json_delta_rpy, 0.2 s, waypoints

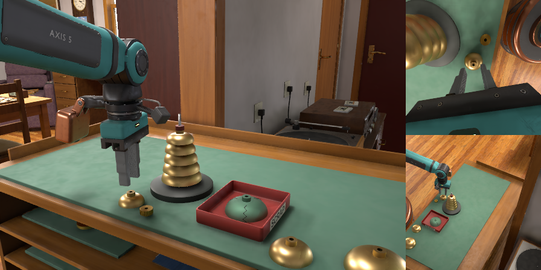R 632 94 70, 0 0 -100, -97 -23 0, 33. Camera 137 -337 341, 85 45 -28, 47 -89 -1

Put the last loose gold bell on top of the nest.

{"arm": {"position": {"x": -0.5, "y": -0.2, "z": -2.3}, "rotation": {"roll": 0.1, "pitch": 0.0, "yaw": 0.0}}}
